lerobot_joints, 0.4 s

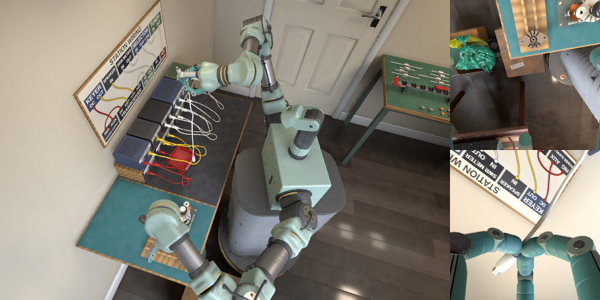R joints 160 32 -100 116 131 -123 37, 431 -184 572, 86 -30 -40, 28 95 -12, 0, tips 0 -13 132, 3 2 132, -7 5 132. L joints 120 49 -93 98 -118 135 -89, 458 282 310, 0 0 -100, 0 -100 0, 142, tips 0 82 147, 71 -41 147, -71 -41 147. Torso joints 264. Base. Camera 353 513 1190, -7 -56 -83, -100 5 5
{"right_j1.pos": 159.5, "right_j2.pos": 31.5, "right_j3.pos": -100.1, "right_j4.pos": 115.5, "right_j5.pos": 130.6, "right_j6.pos": -122.8, "right_j7.pos": 37.0, "right_grip.pos": 0, "right_thumb_x.pos": 0.0, "right_thumb_y.pos": -12.5, "right_thumb_z.pos": 132.1, "right_index_x.pos": 2.6, "right_index_y.pos": 2.1, "right_index_z.pos": 132.3, "right_middle_x.pos": -7.2, "right_middle_y.pos": 4.6, "right_middle_z.pos": 131.7, "left_j1.pos": 120.0, "left_j2.pos": 48.7, "left_j3.pos": -92.8, "left_j4.pos": 97.5, "left_j5.pos": -118.0, "left_j6.pos": 135.5, "left_j7.pos": -88.9, "left_grip.pos": 100, "left_thumb_x.pos": 0.0, "left_thumb_y.pos": 82.0, "left_thumb_z.pos": 146.6, "left_index_x.pos": 71.1, "left_index_y.pos": -41.0, "left_index_z.pos": 146.5, "left_middle_x.pos": -71.1, "left_middle_y.pos": -41.0, "left_middle_z.pos": 146.5, "t1.pos": 264.4, "forward.pos": 0.0, "left.pos": 0.0, "turn_left.pos": 0.0}

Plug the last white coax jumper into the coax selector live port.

{"right_j1.pos": 165.0, "right_j2.pos": 48.1, "right_j3.pos": -95.7, "right_j4.pos": 126.2, "right_j5.pos": 138.7, "right_j6.pos": -132.4, "right_j7.pos": 36.0, "right_grip.pos": 7, "right_thumb_x.pos": 0.0, "right_thumb_y.pos": 4.1, "right_thumb_z.pos": 120.1, "right_index_x.pos": -19.5, "right_index_y.pos": -11.0, "right_index_z.pos": 109.3, "right_middle_x.pos": 11.6, "right_middle_y.pos": -7.3, "right_middle_z.pos": 112.6, "left_j1.pos": 120.0, "left_j2.pos": 48.7, "left_j3.pos": -92.8, "left_j4.pos": 97.5, "left_j5.pos": -118.0, "left_j6.pos": 135.5, "left_j7.pos": -89.0, "left_grip.pos": 100, "left_thumb_x.pos": 0.0, "left_thumb_y.pos": 82.0, "left_thumb_z.pos": 146.6, "left_index_x.pos": 71.1, "left_index_y.pos": -41.0, "left_index_z.pos": 146.5, "left_middle_x.pos": -71.1, "left_middle_y.pos": -41.0, "left_middle_z.pos": 146.5, "t1.pos": 264.1, "forward.pos": 0.1, "left.pos": 0.0, "turn_left.pos": 0.0}
